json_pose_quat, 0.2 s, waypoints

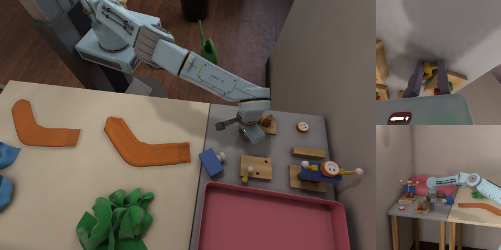R 738 -218 16, 2 -2 -100, -78 63 -3, 29. Camera 713 -565 701, -22 38 -90, 91 40 -5
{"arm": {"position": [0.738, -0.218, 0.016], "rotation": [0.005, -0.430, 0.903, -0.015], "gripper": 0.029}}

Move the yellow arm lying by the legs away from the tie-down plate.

{"arm": {"position": [0.738, -0.218, 0.022], "rotation": [0.005, -0.433, 0.901, -0.015], "gripper": 0.000}}
